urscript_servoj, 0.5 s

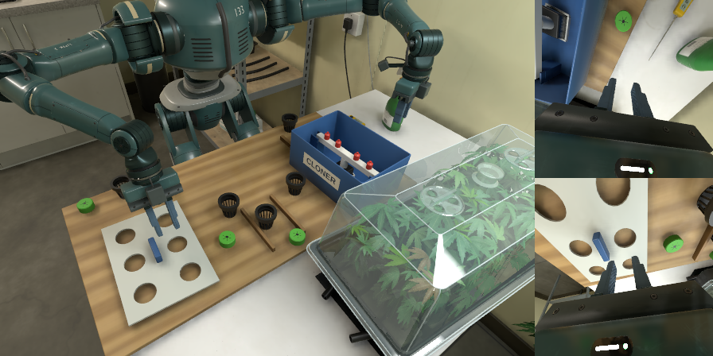R joints 103 67 -114 107 -102 61 -136, 497 -339 99, 35 2 -94, 1 100 2, 28. L joints 108 53 -112 81 -78 86 -138, 517 359 164, -2 1 -100, -28 96 1, 28. Torso joints 303. Base. Camera 1003 -400 681, -61 39 -68, 53 85 1
servoj([1.8016, 1.1771, -1.9974, 1.8690, -1.7820, 1.0632, -2.3761]) # right
rq_move(190) # right
servoj([1.8927, 0.9336, -1.9534, 1.4203, -1.3661, 1.5026, -2.4168]) # left
rq_move(191) # left
set_torso([0.303])
set_base([0.000, 0.000, 0.0000])

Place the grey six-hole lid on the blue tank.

servoj([1.7843, 1.2476, -1.9954, 1.8253, -1.7738, 1.0462, -2.4662]) # right
